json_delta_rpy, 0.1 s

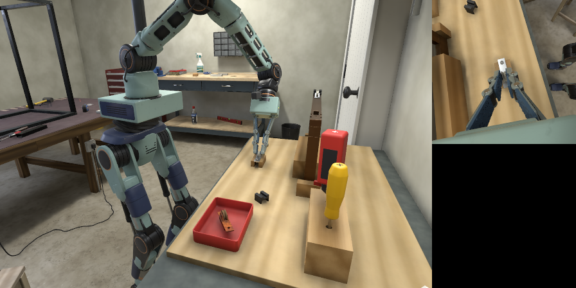R 516 58 66, 10 -50 -86, -98 -20 0, 12. Camera 835 -728 398, -50 79 -35, 85 53 -3

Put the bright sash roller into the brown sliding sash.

{"arm": {"position": {"x": 0.0, "y": 0.0, "z": 10.1}, "grip": 0.06}}
